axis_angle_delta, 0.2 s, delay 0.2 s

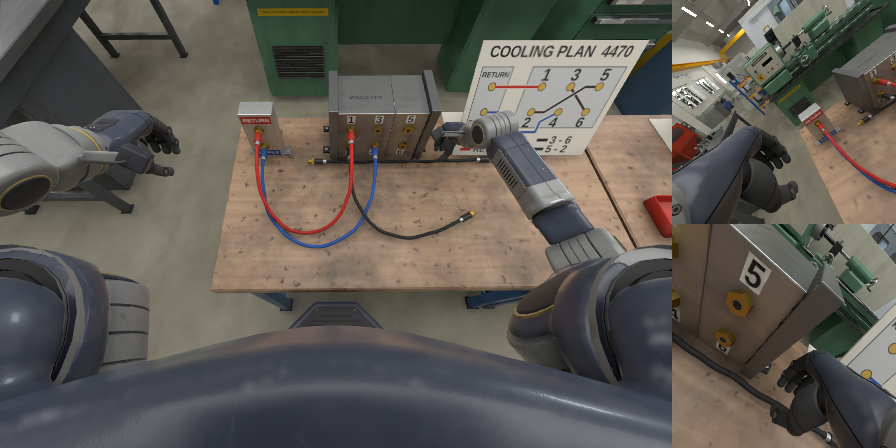R 604 -318 905, 0 0 -100, 100 1 0, 26, tips 15 27 124, 21 67 125, 4 68 126, -12 68 121, -28 70 109. L 383 300 1154, 20 0 -98, -98 -1 -20, 26, tips 15 -26 124, 21 -67 125, 4 -67 125, -13 -68 121, -27 -70 109. Base. Head 0 66. Camera 92 0 1520, 41 0 -91, 0 -100 0

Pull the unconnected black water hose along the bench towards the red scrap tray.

right position: 0.0 0.3 -3.0; rotation: -0.44 -0.87 -0.22 0.1; gripper: 2.6; thumb: 0.0 0.0 0.1; index: 0.0 0.0 0.0; ring: 0.0 0.0 0.0; little: 0.0 -0.1 0.0
left position: 0.0 0.0 0.0; gripper: 2.6; thumb: 0.0 0.0 0.0; index: 0.0 0.0 0.0; middle: 0.0 0.0 0.0; ring: 0.0 0.0 0.0
base: 0.0 0.0 0.0
head: 0.0 -0.1
